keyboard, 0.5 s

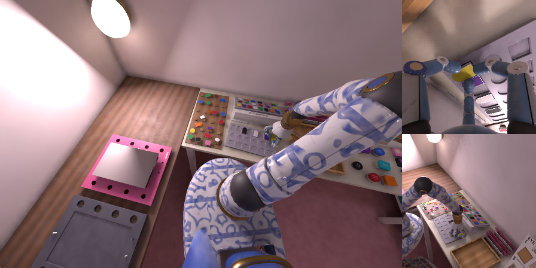R 385 704 359, 0 100 0, -97 0 -23, 24, tips 0 -23 132, 14 8 131, -18 10 132. Base. Camera 720, 0 87 49, 100 0 0

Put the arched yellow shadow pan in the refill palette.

> f1 x3 middle -1 1 0
